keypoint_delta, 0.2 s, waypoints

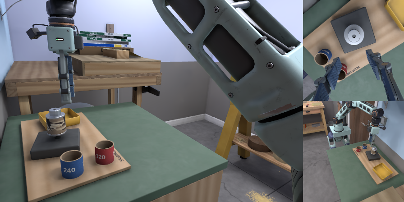R -241 153 561, 1 100 -1, -24 1 97, 60. Base. Camera 347, 1 28 96, 100 -5 0

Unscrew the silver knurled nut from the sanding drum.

R470505500488501500510499504 B500500500
